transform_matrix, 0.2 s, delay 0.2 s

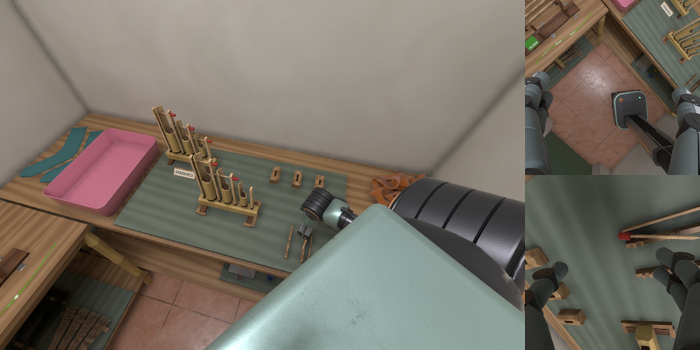R 319 -430 103, 16 -25 -96, -31 91 -29, 94, tips 0 -58 146, 12 53 147, -12 53 147. L 386 398 720, 39 -19 -90, -16 -98 14, 126, tips 0 75 145, 12 -74 147, -12 -74 147. Base. Head -38 52. Camera 111 -46 877, 49 -38 -78, -61 -79 0
right matrix: -0.936 -0.315 0.156 0.319 -0.345 0.905 -0.248 -0.430 -0.063 -0.286 -0.956 0.103; gripper: 0.094; thumb: 0.000 -0.058 0.146; index: 0.012 0.053 0.147; middle: -0.012 0.053 0.147
left matrix: 0.907 -0.161 0.390 0.386 -0.092 -0.977 -0.191 0.398 0.412 0.137 -0.901 0.720; gripper: 0.126; thumb: 0.000 0.075 0.145; index: 0.012 -0.074 0.147; middle: -0.012 -0.074 0.147
base: 0.000 0.000 0.000
head: -0.660 0.901

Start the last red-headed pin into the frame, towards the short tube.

right matrix: -0.969 0.234 0.084 0.317 0.208 0.947 -0.244 -0.428 -0.137 -0.219 -0.966 0.097; gripper: 0.067; thumb: 0.000 -0.047 0.146; index: 0.012 0.035 0.134; middle: -0.012 0.034 0.134
left matrix: 0.907 -0.161 0.390 0.386 -0.092 -0.977 -0.190 0.398 0.412 0.137 -0.901 0.720
